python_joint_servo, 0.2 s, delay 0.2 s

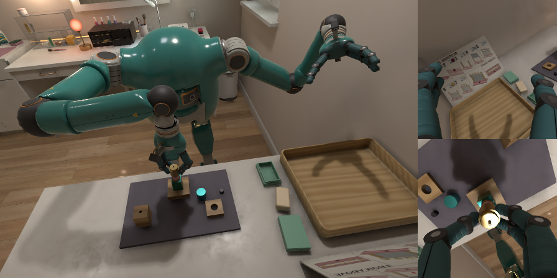R joints 113 47 -68 107 95 -98 -154, 452 -48 117, 0 -5 -100, -51 -86 4, 20, tips 0 -18 145, 12 19 147, -12 18 146. L joints 17 56 72 125 -81 79 -122, 407 437 333, 88 -41 -22, -47 -79 -40, 126, tips 0 75 145, 12 -74 147, -12 -74 147. Torso joints 378. Base. Camera 880 5 604, -74 10 -67, 18 98 -6
right.servo_j([1.981, 0.826, -1.190, 1.864, 1.664, -1.706, -2.692])
right.gripper.move(0.020)
right.move_thumb(0.000, -0.018, 0.145)
right.move_index(0.012, 0.019, 0.147)
right.move_middle(-0.012, 0.018, 0.146)
left.servo_j([0.300, 0.978, 1.262, 2.188, -1.406, 1.379, -2.123])
left.gripper.move(0.126)
left.move_thumb(0.000, 0.075, 0.145)
left.move_index(0.012, -0.074, 0.147)
left.move_middle(-0.012, -0.074, 0.147)
torso.move(0.378)
base.move(0.000, 0.000, 0.000)

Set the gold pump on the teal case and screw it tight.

right.servo_j([1.944, 0.819, -1.210, 1.873, 1.622, -1.679, -2.690])
right.gripper.move(0.005)
right.move_thumb(0.000, 0.002, 0.136)
right.move_index(0.012, 0.001, 0.140)
right.move_middle(-0.012, 0.003, 0.141)
